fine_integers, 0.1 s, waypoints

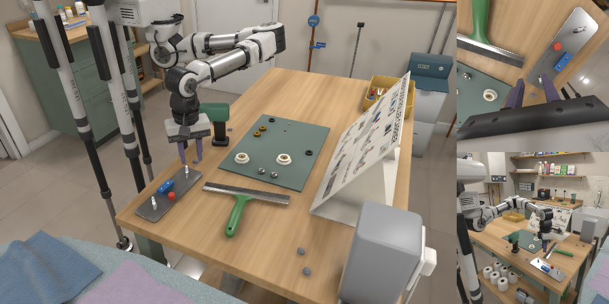R 516 -295 104, 1 -1 -100, -70 -71 0, 36. Base. Camera 964 -861 628, -41 70 -58, 88 48 -3
51636,-29516,10402,29037,-11896,125,3570,0,0,0

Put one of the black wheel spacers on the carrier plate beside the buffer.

54354,-19353,10404,30107,-8966,66,3570,64,-15,-1
